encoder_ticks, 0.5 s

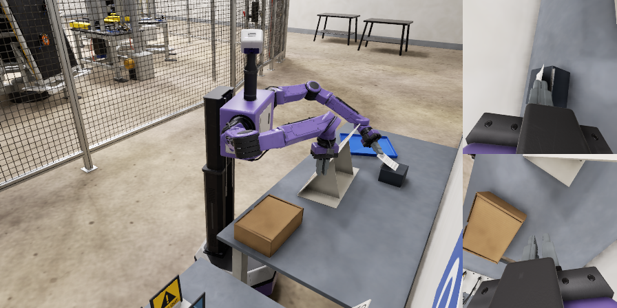R joints 129 62 65 115 -33 -112 -32, 440 -251 1032, 0 0 -100, 88 47 0, 13. L joints 97 52 54 70 22 -43 -163, 681 265 907, 53 -74 -41, -48 13 -87, 0. Torso joints 713. Base. Camera 522 -1458 1733, -32 82 -47, 93 36 0
3510,2749,2792,3357,1669,773,1689,13,3153,2636,2661,2841,2295,1555,189,0,713,0,0,2048

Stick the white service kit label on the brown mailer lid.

3509,2749,2792,3357,1668,774,1688,13,3374,2648,2585,2843,2221,1457,426,0,713,0,0,2048
